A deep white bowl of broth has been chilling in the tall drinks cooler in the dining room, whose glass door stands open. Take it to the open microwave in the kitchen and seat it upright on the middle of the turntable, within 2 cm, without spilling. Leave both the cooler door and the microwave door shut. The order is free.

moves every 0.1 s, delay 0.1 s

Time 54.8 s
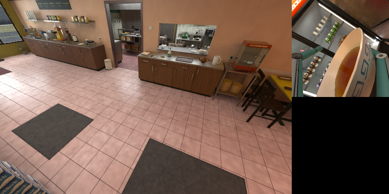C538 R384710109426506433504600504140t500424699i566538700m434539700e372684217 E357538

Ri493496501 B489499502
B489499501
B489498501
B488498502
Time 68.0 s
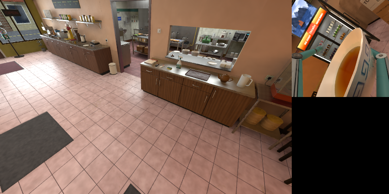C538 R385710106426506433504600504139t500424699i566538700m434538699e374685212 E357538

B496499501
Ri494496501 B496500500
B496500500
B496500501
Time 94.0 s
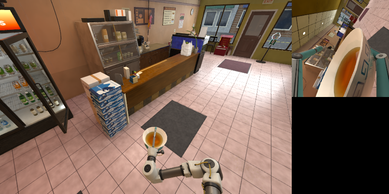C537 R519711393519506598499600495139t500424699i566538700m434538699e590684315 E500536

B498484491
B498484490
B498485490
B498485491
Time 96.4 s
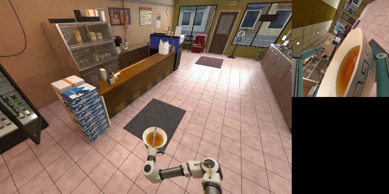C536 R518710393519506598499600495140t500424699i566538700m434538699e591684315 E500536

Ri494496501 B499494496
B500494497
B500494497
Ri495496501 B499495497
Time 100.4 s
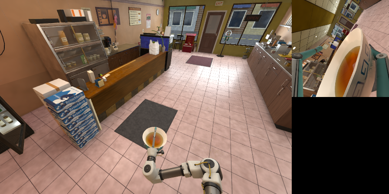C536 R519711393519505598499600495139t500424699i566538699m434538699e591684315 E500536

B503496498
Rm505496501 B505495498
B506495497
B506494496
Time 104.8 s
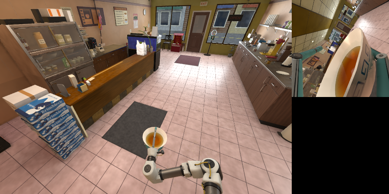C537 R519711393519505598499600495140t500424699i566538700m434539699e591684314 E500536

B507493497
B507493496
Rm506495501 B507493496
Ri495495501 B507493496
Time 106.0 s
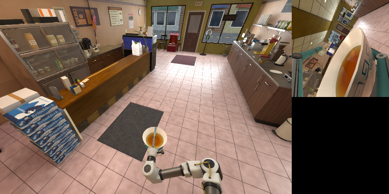C537 R518711393519505598499600495139t500424699i566538699m434538700e591684314 E500536

B501499499
B502498499
B503497498
Rm506496500 B504496498
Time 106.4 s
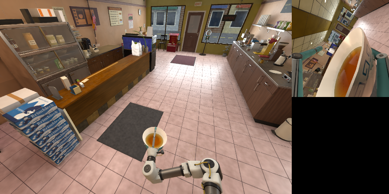C537 R519711393519505598499600495139t500424699i566538699m434537700e591684314 E500536

B505495497
Rm506497500 B506494497
Rm506497501 B507493497
B507493496
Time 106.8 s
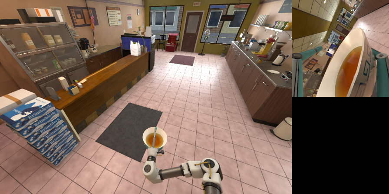C536 R519711393519505598499600495139t500424699i566538699m435538699e591684314 E500536

Rm505496502 B507493496
B507493496
B507493496
B507493496
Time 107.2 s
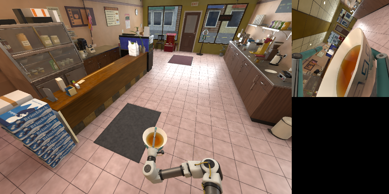C537 R519711393519505598499600495140t500424699i566538699m434539699e591684314 E500536

B507493497
B506494497
B505495497
B504496498
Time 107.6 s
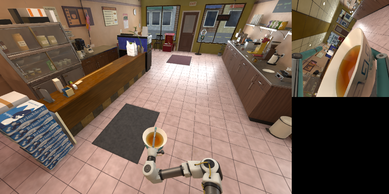C537 R518711393519505598499600495140t500424699i566538699m434539699e591684314 E500536

Rm505495502 B503497499
Ri495496502
B501499499
Rm506495501
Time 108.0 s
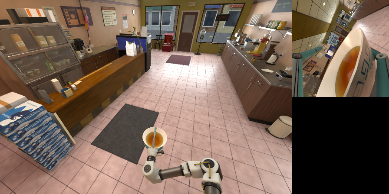C537 R518711393519505598499600495140t500424699i566538700m434538700e591684314 E500536

B501498499
Ri495496501 B502497499
Rm506495501 B504496498
B505495498
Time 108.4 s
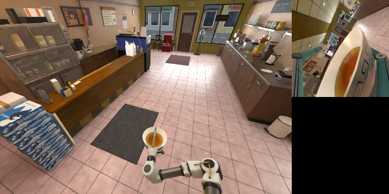C536 R519711393519505598499600495140t500424699i566538700m434538700e591684314 E500536

B506495497
B506494497
Ri494496501 B507493496
Rm506496501 B507493496
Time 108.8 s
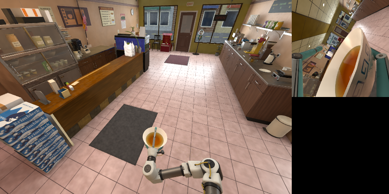C537 R519711393519505598499600495139t500424699i566538700m434537700e591684314 E500536

B507493496
B507493496
B507493496
B507493497
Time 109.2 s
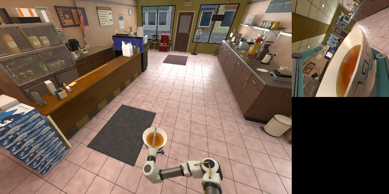C536 R519711393519505598499600495139t500424699i566538700m434538700e591684314 E500536

Rm506496501 B506494497
B505495497
B504495497
Rm506496501 B504496498
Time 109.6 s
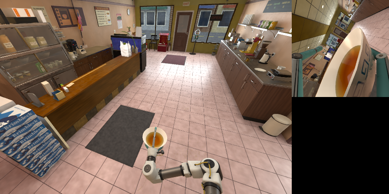C537 R518711393519505598499600495139t500424699i566538700m434538699e591684314 E500536

B503497499
Ri495496500
hold
B501500499
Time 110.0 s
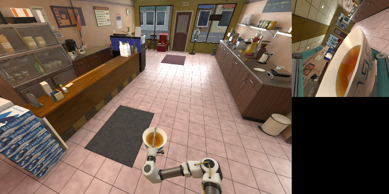C537 R518711393519505598499600495139t500424699i566538699m434538699e591684314 E500536

Rm505496501 B502498499
Ri495496502 B503497498
B504495498
B505494497
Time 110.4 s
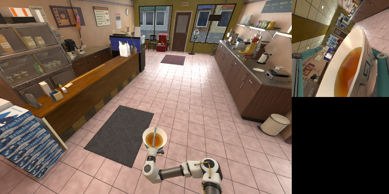C537 R519711393519505598499600495139t500424699i566538699m435538699e591684314 E500536

B506494497
B507494497
B507493497
B507493496
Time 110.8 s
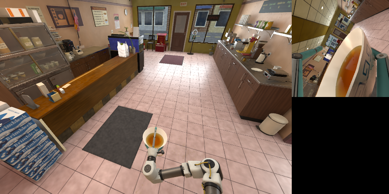C537 R519711393519505598499600495139t500424699i566538699m434538699e591684314 E500536

B507493496
Rm504497501 B507493496
B507493496
B507493496
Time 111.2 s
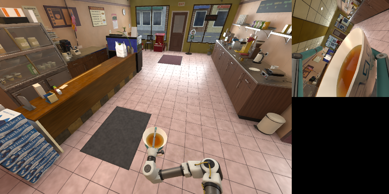C537 R519711393519505598499600495139t500424699i566538699m434538699e591684314 E500536

B506494497
Rm505496501 B505495498
B504496498
B503497498
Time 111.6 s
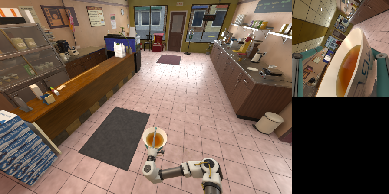C537 R518711393519505598499600495140t500424699i566538699m434539699e591684314 E500536

Rm505495501
B501499500
hold
B502498499
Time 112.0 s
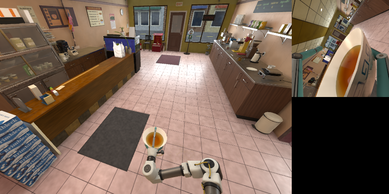C536 R518711393519505598499600495139t500424699i566538699m434538699e591684314 E500536

B503497498
B504496498
B504495498
B505495497
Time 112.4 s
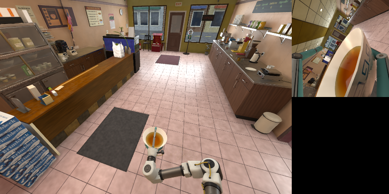C537 R519711393519505598499600495139t500424699i566538699m434538699e591684314 E500536

B506494496
B507493496
B507493497
B507493496
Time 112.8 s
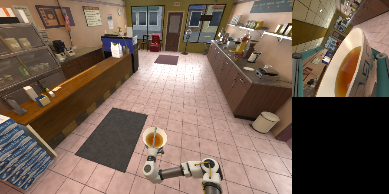C537 R519711393519505598499600495139t500424699i566538699m434538699e591684314 E500536

Ri495497502m505496502 B507493496
B507493496
B507493497
B506494497
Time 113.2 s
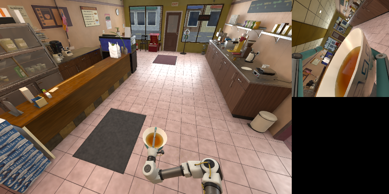C537 R519711393519505598499600495140t500424699i566539700m433538700e591684314 E500536

Rm506495501 B505495497
Ri494495501 B505495497
B504496498
B502497499
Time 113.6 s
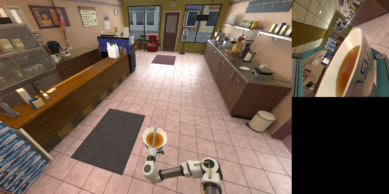C536 R519711393519505598499600495140t500424699i566538700m434538700e591684314 E500536

hold
Rm506496501 B501500500
Ri495496500
hold
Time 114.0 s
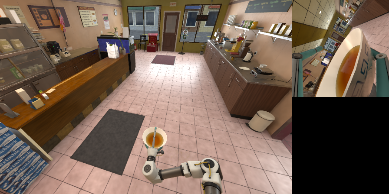C536 R518711393519505598499600495139t500424699i566538700m434538700e591684314 E500536

Rm506496501 B500499499
B501498499
hold
B501499499
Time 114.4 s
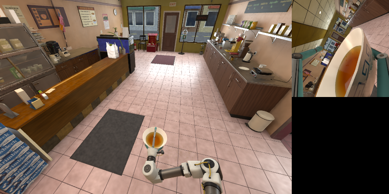C536 R519711393519505598499600495139t500424699i566538699m434538700e591684314 E500536

Ri495496502 B502499499
B502498499
Ri495496502 B502498499
B502497499
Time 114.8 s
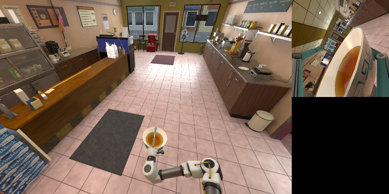C537 R519711393519505598499600495139t500424699i566538699m434538700e591684314 E500536

B503497499
Rm505496500 B503497499
B503497498
B503497498
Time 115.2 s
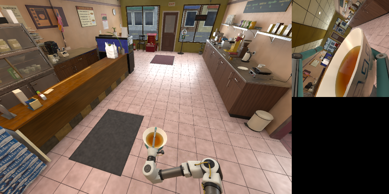C537 R519711393519505598499600495139t500424699i566538700m434538699e591684314 E500536

B504497498
B504497498
Rm505497502 B504496498
B504496498
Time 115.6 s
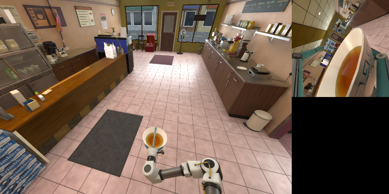C537 R519711393519505598499600495139t500424699i566538700m434538699e591684314 E500536

B504495498
Rm506495502 B504495497
B505495497
Ri495496501 B505495497
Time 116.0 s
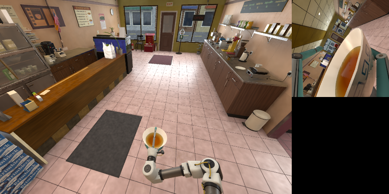C537 R519711393519505598499600495140t500424699i566538700m434539699e591684314 E500536

Rm506495501 B505495498
B505495498
Rm506494501 B506494497
B506494496
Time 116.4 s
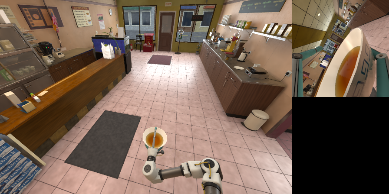C536 R519711393519505598499600495139t500424699i566538700m434538699e591684314 E500536

B506494497
B506494497
B507493496
Rm506496501 B507493496
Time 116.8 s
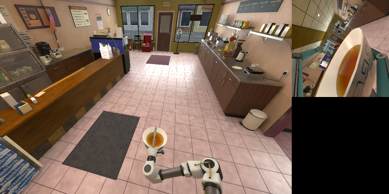C536 R519711393519505598499600495139t500424699i566538700m434537699e591684314 E500536

B507493497
B507493497
B507493496
B507493496
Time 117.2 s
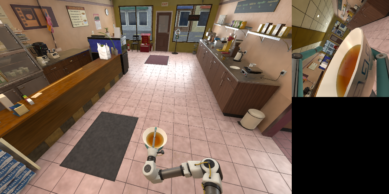C537 R519711393519505598499600495139t500424699i566538700m434538699e591684314 E500536

B508492496
B508492496
Rm505496501 B508492495
Ri495496500 B508492495
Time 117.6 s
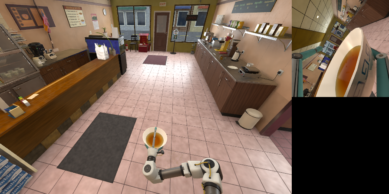C537 R519711393519505598499600495139t500424699i566538700m434538699e591684314 E500536

Rm505497501 B508491496
B508491496
B509491495
B509491495
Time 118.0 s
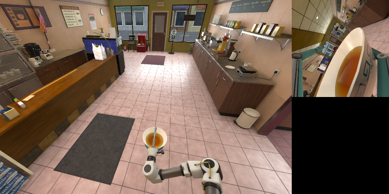C537 R519711393519505598499600495139t500424699i566538699m434538699e591684314 E500536

Ri495497501 B509491495
Ri495497502 B509491495
Rm505496501 B510490495
Ri495496502 B510490495
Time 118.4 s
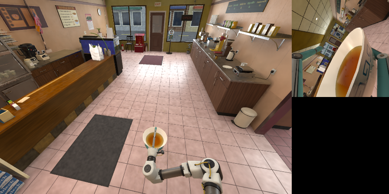C536 R519711393519505598499600495140t500424699i566539699m434539699e591684314 E500536

B510490495
B509490495
Rm505495501 B510490495
Ri494495501 B510490494
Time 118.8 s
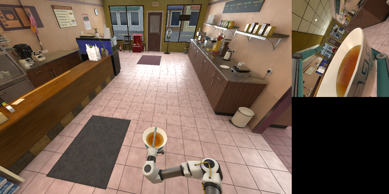C537 R519711393519505598499600495140t500424699i566539699m434539699e591684314 E500536

Ri494495502 B510490494
B510489495
Rm505496502 B511489495
B511489494
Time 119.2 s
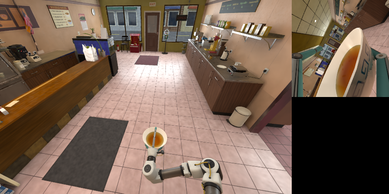C536 R519711393519505598499600495139t500424699i566538700m434538699e591684314 E500536

Ri495495501 B511489494
B511489494
Rm506495501 B511489494
Ri495496501 B511489494
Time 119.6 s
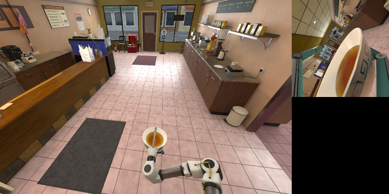C537 R519711393519505598499600495140t500424699i566537700m433538700e591684314 E500536

B511489494
B511488494
Ri495497501 B511488494
B512488494
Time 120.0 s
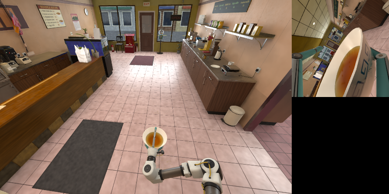C537 R519711393519505598499600495139t500424699i566537700m434538700e591684314 E500536

B512488494
B512488494
B512488493
B512488493
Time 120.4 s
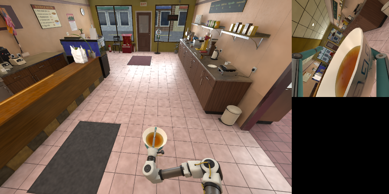C537 R519711393519505598499600495139t500424699i566538700m434538700e591684314 E500536

Rm506496500 B512488494
B512488494
Ri495497500 B512488493
B512488493
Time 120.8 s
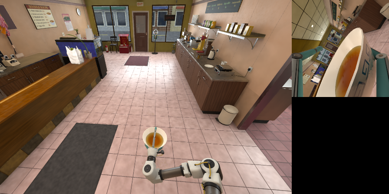C537 R519711393519505598499600495139t500424699i566538700m434538699e591684314 E500536

B512487493
B512487494
Rm505496502 B512487494
Ri496496502 B513487493
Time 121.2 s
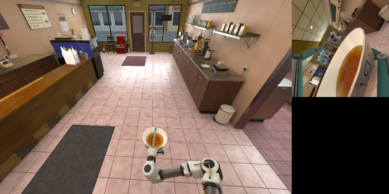C537 R519711393519505598499600495139t500424699i565539699m435538699e591684314 E500536

B513487493
B513488493
B512488493
Ri495495501 B512487493
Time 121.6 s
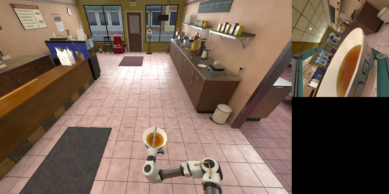C537 R519711393519505598499600495140t500424699i566539699m434538699e590684314 E500536

B513487494
B513487494
B513487493
B512487493
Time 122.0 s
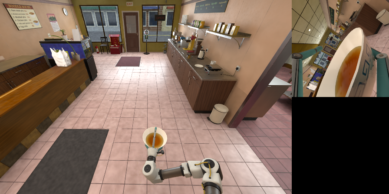C537 R519711393519505598499600495139t500424699i566538699m434538699e591684314 E500536

B513487493
B513487493
B513487493
B512487493
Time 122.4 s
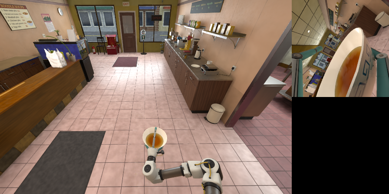C537 R519711393519505598499600495139t500424699i566538699m434538699e591684314 E500536

B513487493
B513487493
Ri495496502 B513487493
B512487494
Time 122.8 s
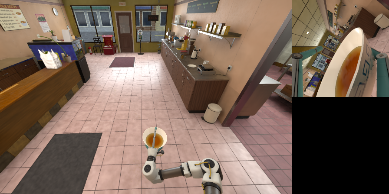C537 R519711393519505598499600495139t500424699i566538699m434538699e591684314 E500536

B512487494
Ri495496501 B513487493
B513487493
B513487493
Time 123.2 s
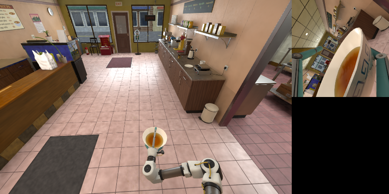C536 R519711393519505598499600495139t500424699i566538700m434538699e591684314 E500536

Ri495497501 B512487493
B512487493
B513488493
B513488494
